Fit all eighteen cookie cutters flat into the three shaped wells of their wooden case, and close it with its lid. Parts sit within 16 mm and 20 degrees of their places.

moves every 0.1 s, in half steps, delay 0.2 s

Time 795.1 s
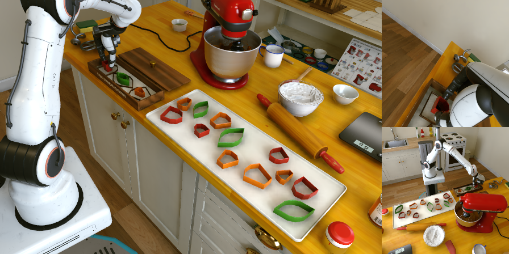C541 R423668541500600500432500574016t522540677i522593678m509563592r485560582l469559574e428565428

Rt500507499
R501500498
hold
hold
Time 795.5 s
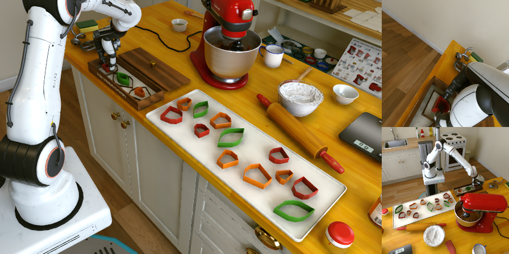C541 R423672541500600500432500573016t522540677i522593678m509563592r485560582l469559574e428566429

hold
Rt500504499i500497499
Rt500500499i500499500
Rt500499500i500501500
R499494497t500498500i500501500
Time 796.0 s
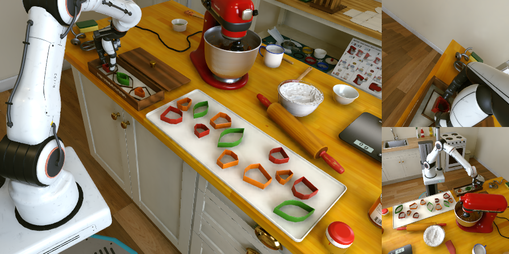C541 R423672541500600501432500573016t522540677i521593678m509563592r485560582l469559574e428566429

R499484497t500498500i500502500
R501470498t500497500i500503500
R502458494t500495500i500505500m500498504r500498503l500499502
R509452488t500497500m500498506r501496505
